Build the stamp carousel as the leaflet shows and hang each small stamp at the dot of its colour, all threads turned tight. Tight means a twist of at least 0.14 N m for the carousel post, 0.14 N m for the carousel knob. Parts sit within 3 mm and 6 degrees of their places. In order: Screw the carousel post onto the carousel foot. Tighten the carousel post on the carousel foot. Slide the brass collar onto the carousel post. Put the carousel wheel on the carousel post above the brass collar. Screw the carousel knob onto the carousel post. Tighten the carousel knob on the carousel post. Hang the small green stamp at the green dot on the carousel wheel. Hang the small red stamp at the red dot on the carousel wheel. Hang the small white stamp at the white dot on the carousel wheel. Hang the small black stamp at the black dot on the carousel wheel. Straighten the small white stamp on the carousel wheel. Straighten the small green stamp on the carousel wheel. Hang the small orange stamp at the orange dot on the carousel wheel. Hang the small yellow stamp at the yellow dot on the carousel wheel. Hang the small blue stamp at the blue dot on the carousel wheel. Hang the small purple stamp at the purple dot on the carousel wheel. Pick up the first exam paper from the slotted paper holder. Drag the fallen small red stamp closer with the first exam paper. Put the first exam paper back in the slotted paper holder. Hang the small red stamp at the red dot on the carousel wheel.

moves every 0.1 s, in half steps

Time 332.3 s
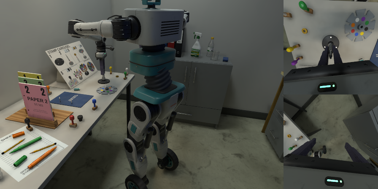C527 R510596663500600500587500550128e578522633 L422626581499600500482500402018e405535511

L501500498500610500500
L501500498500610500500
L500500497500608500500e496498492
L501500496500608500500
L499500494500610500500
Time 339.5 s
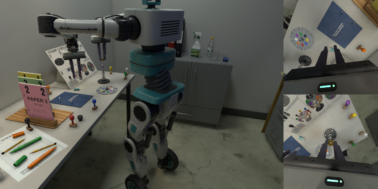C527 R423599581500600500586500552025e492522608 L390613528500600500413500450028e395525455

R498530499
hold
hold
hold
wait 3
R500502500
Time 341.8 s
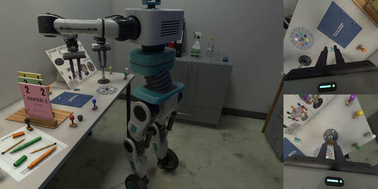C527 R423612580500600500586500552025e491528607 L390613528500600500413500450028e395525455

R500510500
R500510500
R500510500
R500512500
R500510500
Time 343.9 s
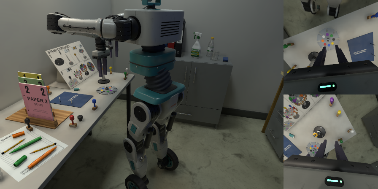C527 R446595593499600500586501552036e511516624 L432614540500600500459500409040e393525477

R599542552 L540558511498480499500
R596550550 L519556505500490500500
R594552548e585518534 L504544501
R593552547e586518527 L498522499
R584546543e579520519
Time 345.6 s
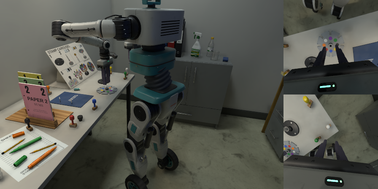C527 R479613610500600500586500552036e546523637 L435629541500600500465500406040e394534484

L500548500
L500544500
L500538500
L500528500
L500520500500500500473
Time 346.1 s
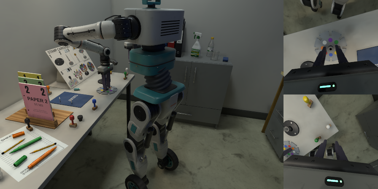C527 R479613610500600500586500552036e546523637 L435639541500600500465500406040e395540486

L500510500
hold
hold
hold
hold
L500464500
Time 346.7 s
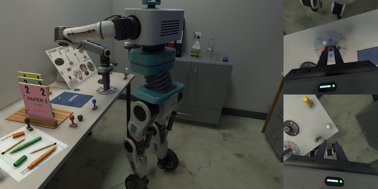C527 R479613610500600500586500552036e546523637 L435640541500600500465500406023e396541486

L499424502501502498500
L498396506501504498500e493436489
L497384510500506500500
L493380525499508502500
L488386541497510500500
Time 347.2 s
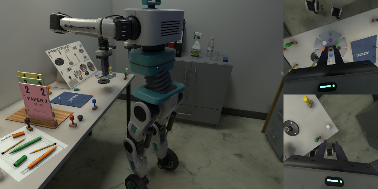C527 R479612610500600500586500552036e546523637 L434610545500600500460500408023e394526483

L482394559498510499500
L476404573500508500500
L473422583500508500500
L471444589502508501500e521472557
L471474589502508501500
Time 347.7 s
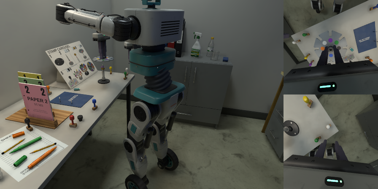C527 R479613610500600500586500552036e546523637 L427589566500600499453500412023e398515496

L472500585502506501500
L476530573503504500500
L481550554502504501500
L488558529
L494554511
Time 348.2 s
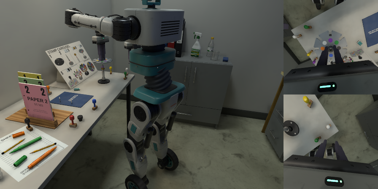C527 R479613610500600500586500552036e546523637 L422599581500600499450499414023e403521509

L499532502
hold
L501500498
hold
hold
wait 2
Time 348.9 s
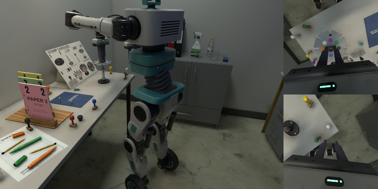C527 R479613610500600500586500552036e546523637 L423602581500600500450500414023e403523509

L500502500e500494497
L500506500
L499508502
L499510502
L500510500
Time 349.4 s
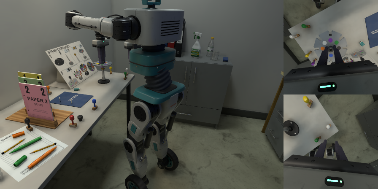C527 R479613610500600500586500552036e546523637 L422604581500600500450500413023e403524510

L501508498
L501508498
L500510500
L500510500
L500510500
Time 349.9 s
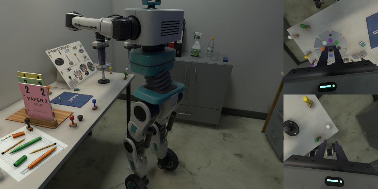C527 R479613610500600500586500552036e546523637 L422607581500600499450500413023e403525510

L500508500
L500508500
L500508500
L500510500
L500510500
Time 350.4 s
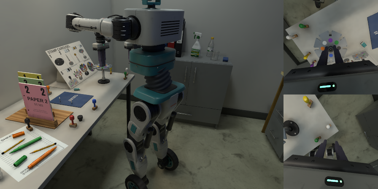C527 R479613610500600500586500552036e546523637 L422609581500600500450500413023e403527510

L500510500
L500510500
L500510500
L500506500
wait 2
L500500500500502500511
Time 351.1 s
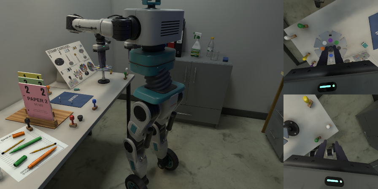C527 R479613610500600500586500552036e546523637 L422612581500600500450500414023e403528510

hold
hold
hold
hold
hold
L500482500
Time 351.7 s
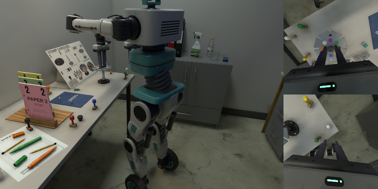C527 R479613610500600500586500552036e546523637 L422612581500600500449500414034e403528510

L500448500503498500500e496468492
L498422493503496500508e494452485
L495418481500490500500
L488422460498482499500
L480426431498472499500
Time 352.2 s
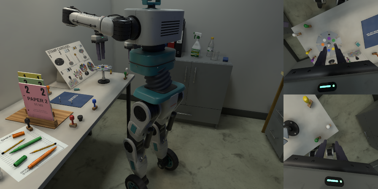C527 R479613610500600500586500552036e546523637 L421594576500600501456501410034e401518504

L474438406500464500500
L471456391500462500500e474474393
L467474383498462499500e480484383
L465486379497460498500e487498378
L465492376497460498500e496506375
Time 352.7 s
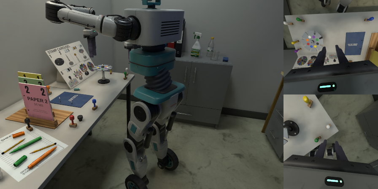C527 R479613610500600500586500552036e546523637 L413582547500600501490501401042e395513473

L465496376497462500500e507510374
L468500376497462500500e519518372
L471504375498462499500
L475510373498460499500
L479516374497460500500
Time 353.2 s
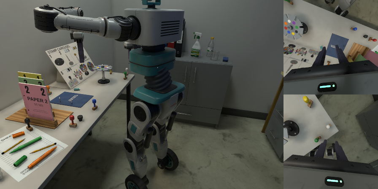C527 R479613610500600500586500552036e546523637 L405582514500600502526502404042e401519437

L485520374497462500500
R502500501 L489526375497462500500
L496534375497460498500
L502540377497460498500
L508544379497462500500e616554423
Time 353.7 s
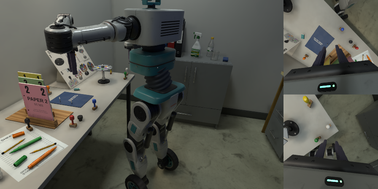C527 R479613610500600500586500552036e546523637 L402589483500600501557501418042e425533408

L516548383497462500500e625550435
L521556389497462500500e629542449
L524564392497462500500
L528570410499462502500
L533574432498466499500e594510487
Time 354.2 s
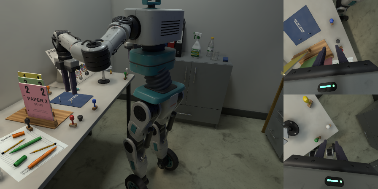C527 R479612610500600500586500552036e546523637 L408606451499600501584501446042e460543396

L536578457498472499500
L537582478497480500500e538480494
L532574492499488502500e508456493
L517558498500494500500e484460495
L506536499e478476498
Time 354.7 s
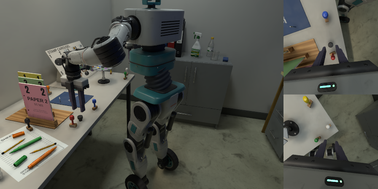C527 R479612610500600500586500552036e546523637 L417626445500600500592500461042e468537394

L502516501e491490498
hold
hold
hold
hold
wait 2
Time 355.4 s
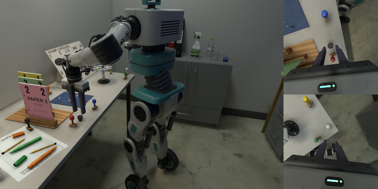C527 R479613610500600500586500552036e546523637 L417628445500600500592500461042e467536394

L499514502e483486499
L498530503e465484503
L499542502e469490501
L499542502e473506505
L500534500
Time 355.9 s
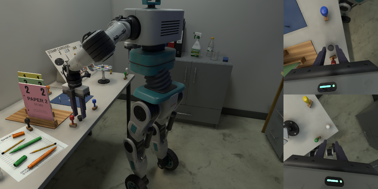C527 R479613610500600500586500552036e546523637 L417636445500600500592500461042e460534394

L500524500500500500476
hold
hold
L500500500
hold
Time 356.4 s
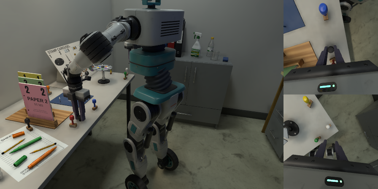C527 R479612610500600500586500552036e546523637 L417640445500600500592500461026e458535395

hold
L499466502500498500500
L496430505500492500500e532490495
L485412519500476500500e517498498
L472408536500462500500e485508503
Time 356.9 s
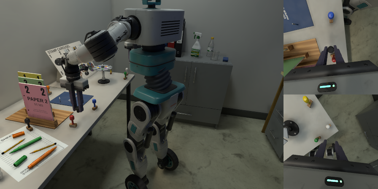C527 R479612610500600500586500552036e546523637 L414625448499600500596501473026e462534394

L459408559500450500500e443514511
L454410575500440500500e410512521
L461418592500438497500e387506531
L474426604501438498500e377496546
L482434613500438500500e373482558
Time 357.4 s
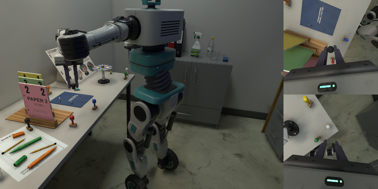C527 R479613610500600500586500552036e546523637 L405602471500600499596500528026e438535401

L493440616500438500500e376472573
L499446618501438498500
L502450621503436500500
L508454623503436500500
L512458624502438501500
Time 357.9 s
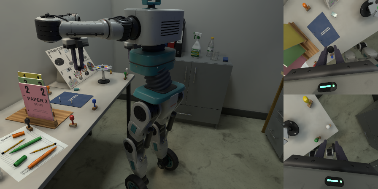C527 R479612610500600500586500552036e546523637 L405588504500600499565501576026e408525426

L515464624500438500500e435450625
L517468625501438498500e451454627
L521472626503438500500e467458627
L527478625503438500500e480464629
L530484627502438501500e491470628
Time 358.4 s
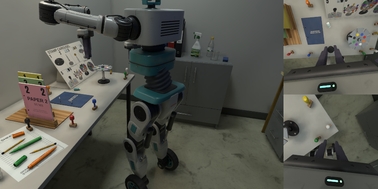C527 R479612610500600500586500552036e546523637 L410581535501600499518501598026e395513462

L533492627502438501500e503478629
L533498627502438501500e514482625
L532506624504438501500e523490620
L528524613504440501500e529502609
L523542600502446501500
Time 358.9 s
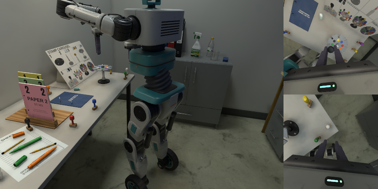C527 R479613610500600500586500552036e546523637 L420583571500600499456501590026e400509496

L518562578502456501500
L511574554503464500500
L503576525503478500500
L498566506
L497538500502498501500
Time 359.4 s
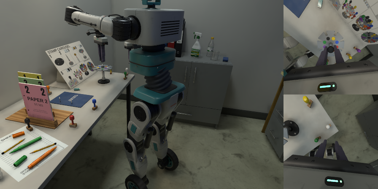C527 R479612610500600500586500552036e546523637 L422601581501600500437501578026e404518509

L498514499
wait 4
L500498500
hold
hold
hold
L500502500
